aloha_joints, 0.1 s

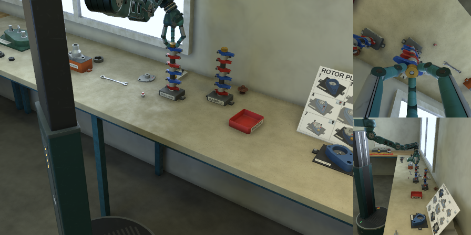R joints -48 60 38 -40 -104 -86, 504 376 279, 0 0 -100, -59 81 0, 28, tips 0 -23 153, 19 11 153, -19 11 153. Torso joints 813. Base. Camera -299 -1302 1037, 38 76 -53, 90 -43 2
[-0.846, 1.048, 0.666, -0.703, -1.817, -1.502, 0.19, 0.000, -0.023, 0.153, 0.019, 0.011, 0.153, -0.019, 0.011, 0.153, 0.813, 0.000, 0.000, 0.000]

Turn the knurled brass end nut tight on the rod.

[-0.848, 0.925, 0.927, -0.703, -1.727, -1.825, 0.21, 0.000, -0.025, 0.152, 0.021, 0.012, 0.152, -0.022, 0.013, 0.152, 0.813, 0.000, 0.000, 0.000]
